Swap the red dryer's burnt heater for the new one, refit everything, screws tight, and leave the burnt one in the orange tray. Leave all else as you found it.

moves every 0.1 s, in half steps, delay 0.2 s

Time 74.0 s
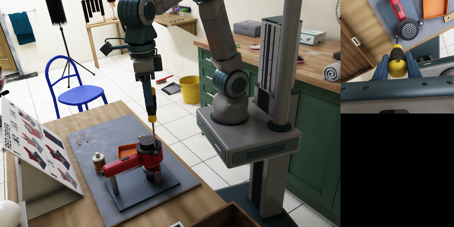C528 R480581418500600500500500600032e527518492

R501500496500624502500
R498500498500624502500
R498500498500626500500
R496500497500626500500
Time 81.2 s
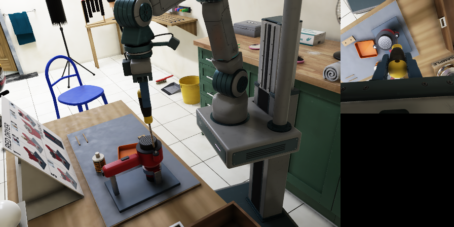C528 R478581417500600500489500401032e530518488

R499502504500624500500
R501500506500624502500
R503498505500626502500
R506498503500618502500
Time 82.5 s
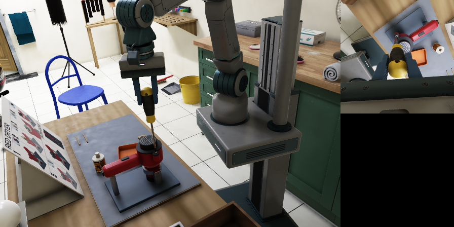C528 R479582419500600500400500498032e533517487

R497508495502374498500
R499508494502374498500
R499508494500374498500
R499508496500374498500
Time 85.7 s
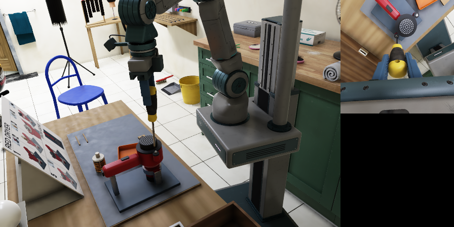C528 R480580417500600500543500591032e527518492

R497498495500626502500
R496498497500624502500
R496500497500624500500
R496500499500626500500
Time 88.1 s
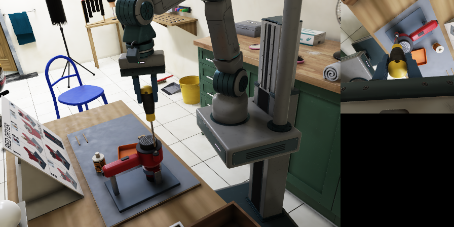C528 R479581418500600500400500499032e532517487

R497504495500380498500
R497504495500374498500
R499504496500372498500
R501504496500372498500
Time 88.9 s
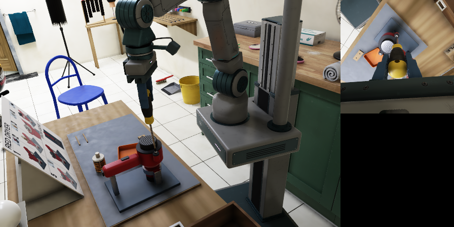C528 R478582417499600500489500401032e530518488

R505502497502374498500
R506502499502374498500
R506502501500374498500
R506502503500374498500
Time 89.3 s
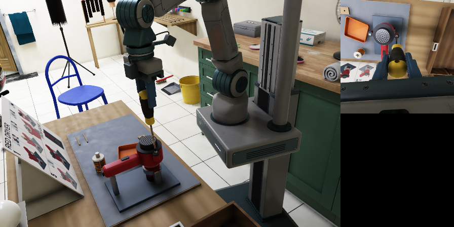C528 R479582416500600500571500429032e529518489

R504502503502374498500
R504502503502374498500
R503502505502374498500
R503502505500374498500
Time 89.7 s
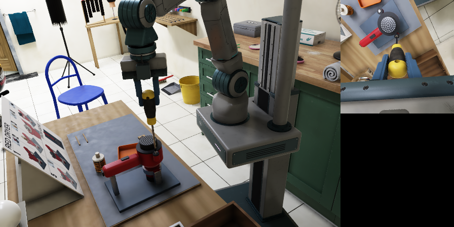C528 R480582416500600500597500523032e528518490

R501502506500374498500
R499502506502374498500
R499502506502374500500
R497502504500378500500
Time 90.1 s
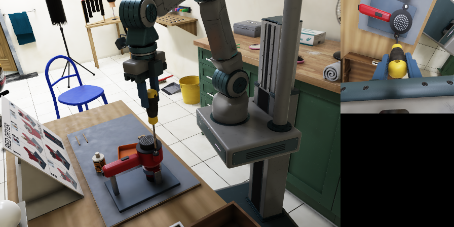C528 R480582417500600500543500590032e527518492

R497502504500390500500
R497502504500408500500
R498502502500446500500
R498502502500480500500
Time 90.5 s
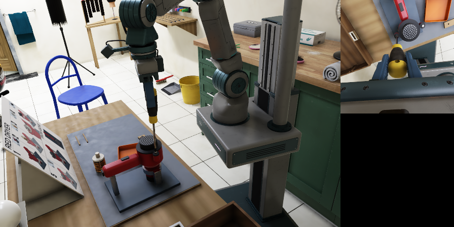C528 R480582418500600500470500595032e526518493

hold
hold
R500476500502500500507
R498446500502502500500
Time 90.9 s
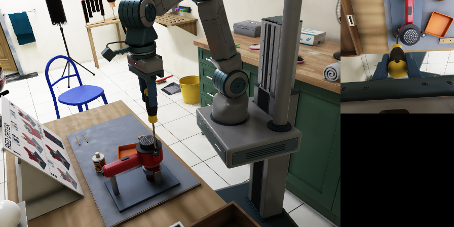C528 R480582418500600500448500585032e526518493

R493420505500512500500
R485416514500526500500
R466442528500556500500
R448478541500586500500
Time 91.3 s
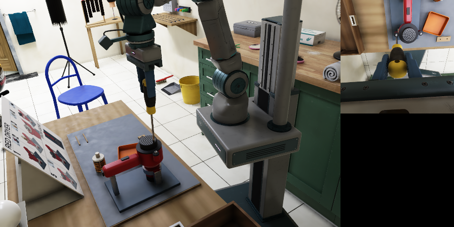C528 R479573419500600500450500587032e526518493

R435514553500604500500
R433536555500608502500
R435546555500608502500
R435546553500608500500
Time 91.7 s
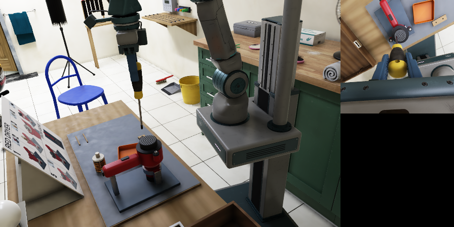C528 R470566426500600500502500600032e525518494

R435546555500608500500
R433546555502608500500
R435546553502608502500
R435546553500608502500
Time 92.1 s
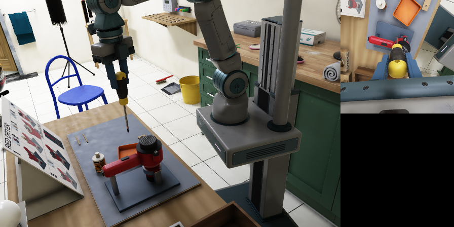C528 R456576437500600500572500570032e522519495

R437546553500608500500
R437546555503608494500
R437546553505608485500
R440546552504606476500
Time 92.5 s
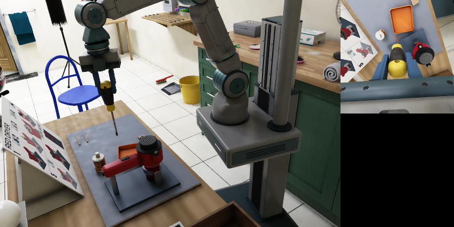C528 R443586448500600500600500499032e516521495

R442546550505604472500
R444544551505604471500
R442544548503604470500
R440544548503604470500
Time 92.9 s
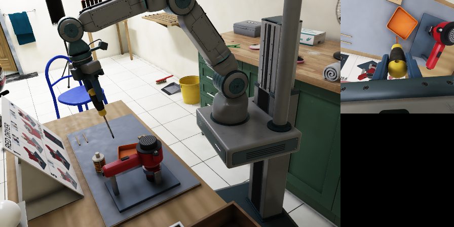C528 R429596460518598497564486424032e497531493

R441544546504604468500
R439544546504604468500
R437544545503604470500
R437544545503602470500
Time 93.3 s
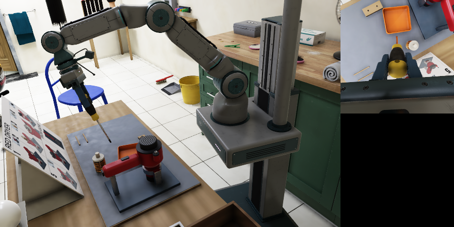C528 R418604469531593483501482402032e485540496

R435544543503602470500
R437546543503596472500
R455552536505564483500
R472560529507530495500
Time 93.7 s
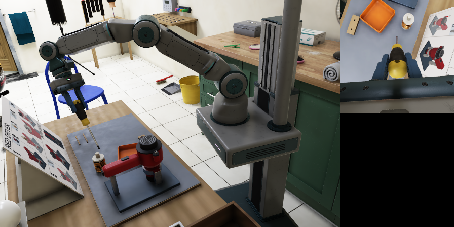C528 R404613478531587461431492428032e473553502

R478560532515508507500
R476554544524502513500
R474554550530500516500
R475556546529500518500
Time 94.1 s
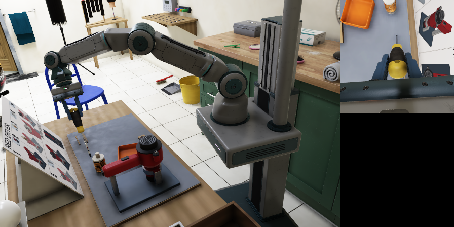C528 R396625486523587457412500452032e469559505

R478562541529498518500
R481564537531498518500
R484566532532498516500
R485564526530500516500
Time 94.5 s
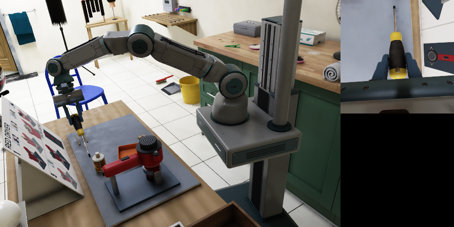C528 R391637495513596475412500452032e469560502

R490556519524500513500
R494544513520500512500
R497526508
hold
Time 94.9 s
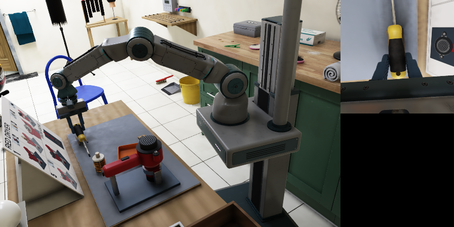C528 R388650501503600495412500452032e469561496

hold
hold
hold
R500504500
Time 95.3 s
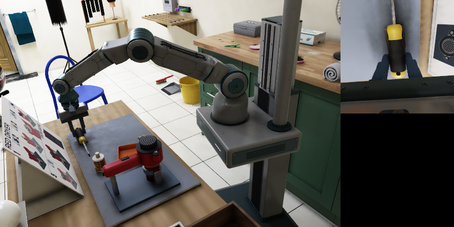C528 R388653502500600500412500452032e469562494

R500508502
R500512502
R500510502
R500510502
R500500500
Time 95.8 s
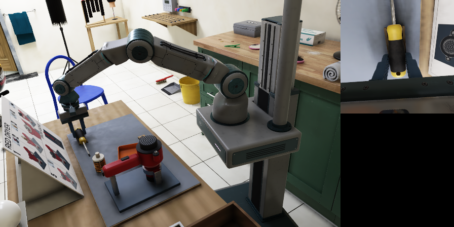C528 R388655502500600499412500452032e468562494

hold
hold
hold
hold
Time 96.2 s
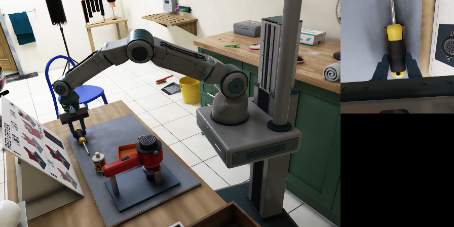C528 R388655502500600499412500452032e468562494

hold
R500500500500500500518
hold
hold
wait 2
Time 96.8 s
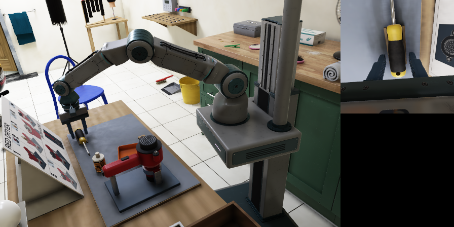C528 R388655502500600499412500452050e468563494

hold
R500472500
R502442498
R515422486498502500500
R534424472496504499504
R556440451494508497500
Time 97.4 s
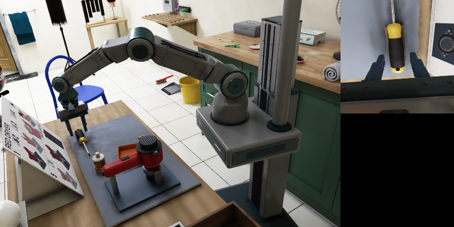C528 R388647502500600499412499452050e471558494

R575456435491512496500
R585468426489514496500
R587470427489514496505
R587470427489514496500
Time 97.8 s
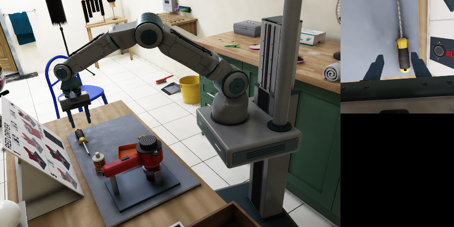C528 R398637493501600495410499457054e480547491

R585470426489512496500
R585468426489512496500
R585468426489514496505
R585468424487514495500
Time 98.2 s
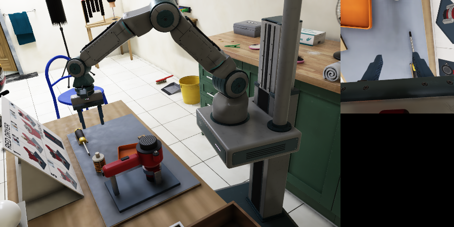C528 R418630476502599486406498467059e498532487

R585470426487512495500
R583470426488512498500
R583468426488514498505
R585468426489514496500
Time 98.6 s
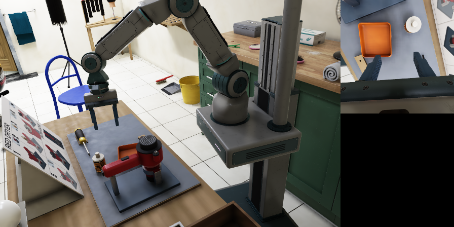C528 R434624462503597477403497476064e508526488

R585468426489514496500
R585468426489512496500
R583468428489512496504
R580470431489512496500
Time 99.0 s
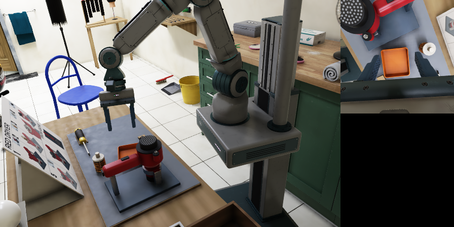C528 R451618447502595470401498486069e522519490

R573474436488512498500
R558478450490510498500
R539484465494506497500
R520492481
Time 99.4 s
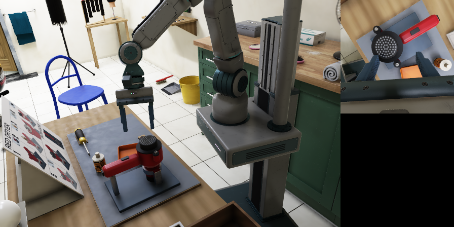C528 R470611431501592461400499496073e535515495

R505498493498500500500
hold
hold
R498516502
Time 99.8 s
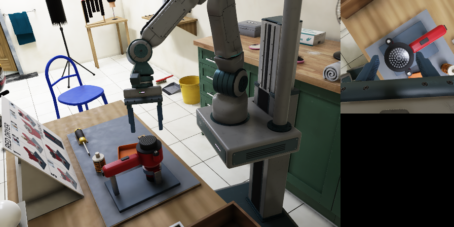C528 R473609427501591459400500498073e536515496

R498532502
R498544502
R498546500
R498538502
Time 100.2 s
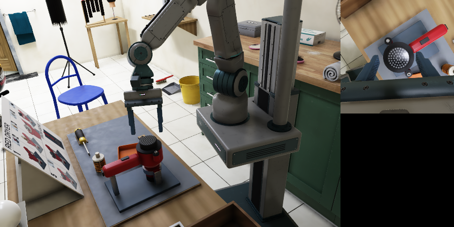C528 R473614428501591459400500498073e534516494

R500528502
R502516500
hold
R500502500
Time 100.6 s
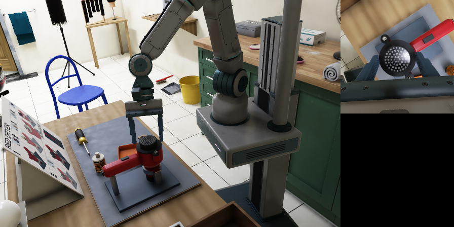C528 R472620428501591459400500498073e532517492

hold
R500500500500500500460
R500500500500500500460
R500500500500500500460
R500500500500500500490
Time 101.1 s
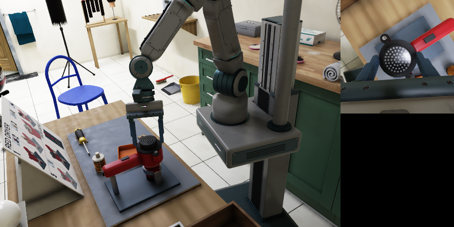C528 R473621428501591459400500498073e531517491

R500500500500500500490
R500500500500500500490
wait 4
R500498500
R500494500
R500490500
R500490500
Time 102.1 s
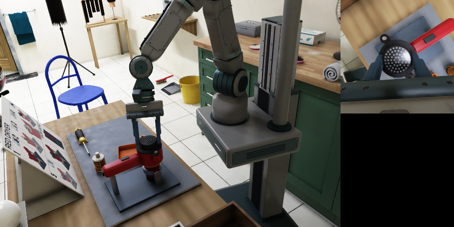C528 R473621428501591459400500498055e531517491

R500492500
hold
hold
hold
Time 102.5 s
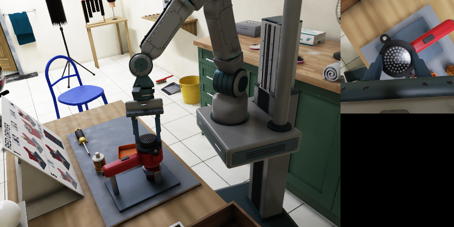C528 R473620428501591459400500498055e532516492

R497476504
R492456511500502500500
R473460534500510500500
R453484558500520500500
R437504578500524500500
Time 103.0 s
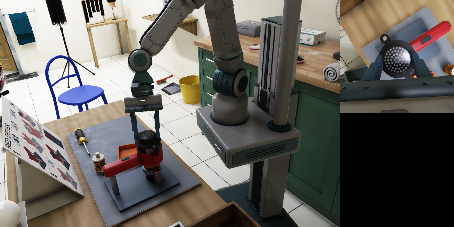C528 R472615428501591459400500498055e534516494

R433516585500526500500
R431522587500528500500
R431524587502528500500
R431524589502528500500
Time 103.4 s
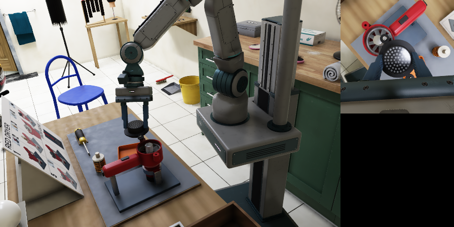C528 R461614443494591459401500514055e533516497

R431524587500528500500
R431526587500528500500
R433530585500526500500
R441542579500524500500
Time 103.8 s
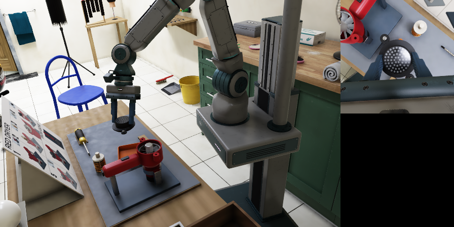C528 R444620463486591461407500536055e524518496

R446556569502522500500
R457570557502518502500
R466580542500514502500e435532490
R478586531500510500500
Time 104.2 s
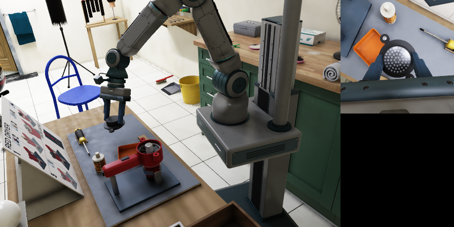C528 R433628477480591464413501549055e515521496

R487586518500506500500
R494568509
R499548504
R500524500
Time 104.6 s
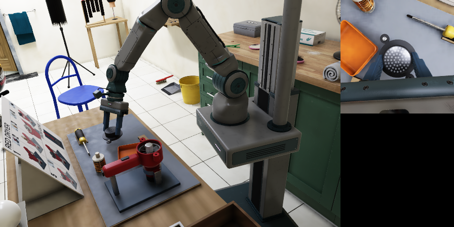C528 R428647484477591466417500556055e499530495

hold
hold
hold
hold
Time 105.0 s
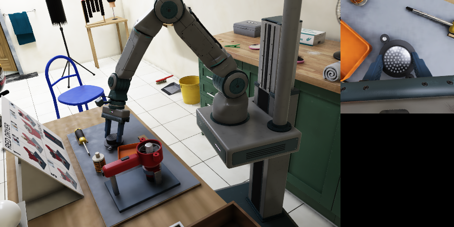C528 R427652484477591466417500556055e497531495

R500500500
R500504500
R502508500
R502510500
R500510498
R500510498
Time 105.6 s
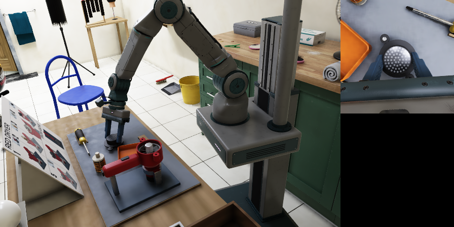C528 R428653484477591466417500556055e496531495

R500500500
hold
hold
hold
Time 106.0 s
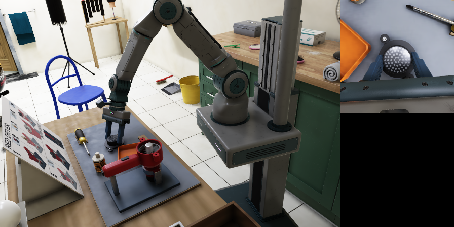C528 R428654484477591466417500556055e496532495

hold
hold
R500500500500500500519
R500500498
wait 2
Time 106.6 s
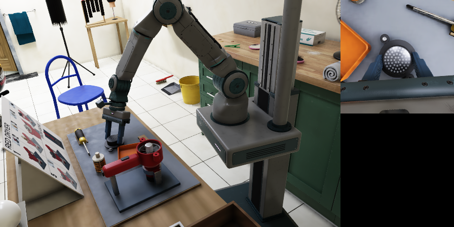C528 R428654484477591466417500556072e495532495

hold
R500472502
R500442500
R506418491500498500500
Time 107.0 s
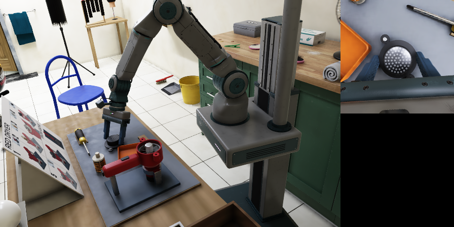C528 R428652484477591466417500556074e497531495

R513412482500494500495
R527414466500490500500
R542424449500484500494
R556442429500478500500
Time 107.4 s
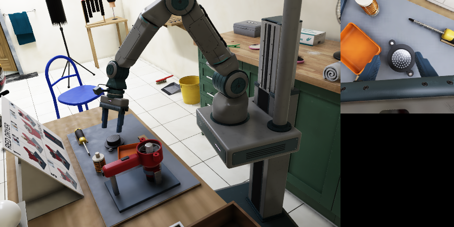C528 R429637482478591465416500554069e506526495

R562458418500474498494
R567470413500474498500
R569474411500472500494
R571472412500472500500
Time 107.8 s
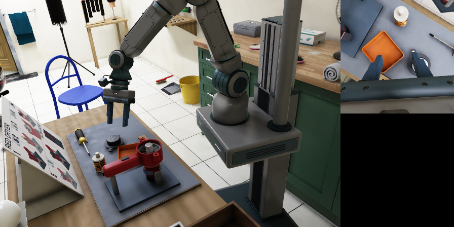C528 R443625464485591462407500538057e522519495

R571472412500472500495
R569474411500472500500
R569474411500472500494
R567474415498474498500
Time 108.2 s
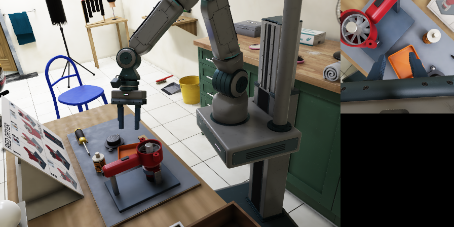C528 R458619446492591460402499518046e530516495

R561476422498476498500
R547482442500482500500
R534488460500486500500
R516492479
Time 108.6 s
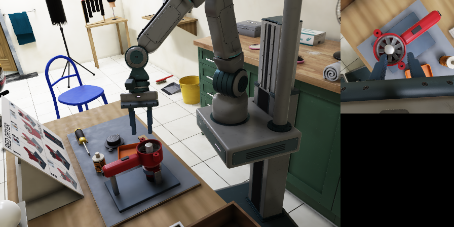C528 R469615431499591459400500503040e534516495

hold
hold
hold
hold
